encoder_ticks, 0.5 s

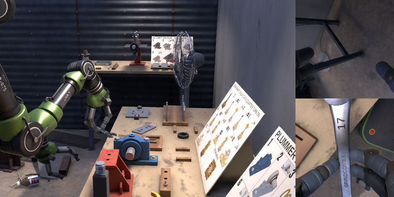R joints -53 14 106 -17 -85 -158, 407 153 906, -3 -4 -100, -90 -44 4, 11, tips 0 -15 145, 12 14 146, -12 13 146. L joints 3 -42 116 1 -68 10, 282 244 711, 70 14 -70, -68 -19 -71, 80, tips 0 50 145, 12 -48 146, -12 -48 146. Torso joints 612. Base. Camera 287 -1050 1350, 24 93 -27, 97 -25 0
1449,2204,3249,1854,1077,253,11,0,-15,145,12,14,146,-12,13,146,2084,1568,3366,2064,1273,2163,80,0,50,145,12,-48,146,-12,-48,146,612,0,0,2048

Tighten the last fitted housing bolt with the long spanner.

1469,2197,3248,1864,1091,235,0,0,-1,139,12,1,141,-12,-2,140,2084,1568,3366,2063,1273,2163,80,0,49,145,12,-48,146,-12,-48,146,612,0,0,2048
